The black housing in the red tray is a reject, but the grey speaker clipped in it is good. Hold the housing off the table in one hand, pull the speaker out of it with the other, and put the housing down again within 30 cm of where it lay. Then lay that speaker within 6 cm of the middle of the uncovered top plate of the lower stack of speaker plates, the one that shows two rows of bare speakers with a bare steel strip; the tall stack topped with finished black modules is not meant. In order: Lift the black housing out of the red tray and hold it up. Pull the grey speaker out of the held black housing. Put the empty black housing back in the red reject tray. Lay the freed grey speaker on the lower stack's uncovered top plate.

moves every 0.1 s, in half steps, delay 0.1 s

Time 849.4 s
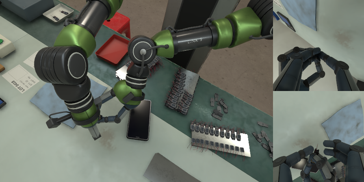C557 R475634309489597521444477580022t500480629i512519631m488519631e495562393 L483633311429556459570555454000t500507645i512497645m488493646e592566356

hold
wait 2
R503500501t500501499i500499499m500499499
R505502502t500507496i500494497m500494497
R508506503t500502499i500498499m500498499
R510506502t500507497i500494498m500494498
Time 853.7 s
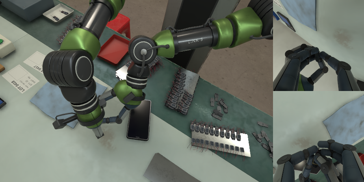C557 R477636310489597521444477580002t500490629i512507630m488512631e495563394 L484633311429556459570555454005t500511645i512492645m488487646e593566356

L513490498
L515488499
L520486500
L522482500i500501500
Rt500502499i500499499m500498500 L527482501t500501500i500499500m500501500
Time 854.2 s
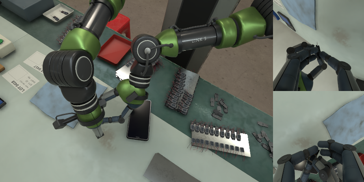C557 R477636310489597521444477580000t500492628i512507630m488509629e495563394 L487631311428556459570555454006t500511645i512490646m488487646e596566357

Rt500501502i500498501m500499502 L527482501t500502500i500498501
Rt500503502m500497502 L527484501
Ri500498501m500496501 L520486500i500498501
Rt500502499i500499499m500498499 L513490500
Rt500503498i500497499m500497499 L509494500
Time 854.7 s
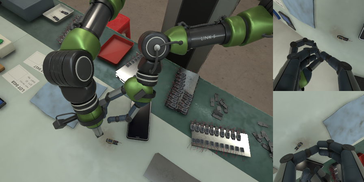C557 R477636310489597521444477580000t500494630i512505631m488505631e495563394 L491627310429556459570555454008t500513645i512489647m488488646e601566358

Rm500498499 Li500499500
Rt500502499m500499499
Ri500499500
Rt500501500
Rt500501499i500499499m500499500
Rt500501499
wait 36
L503500501t500506500i500495500m500494500
Rt500497500i500503500m500504500 L503500501502498499500i500494500
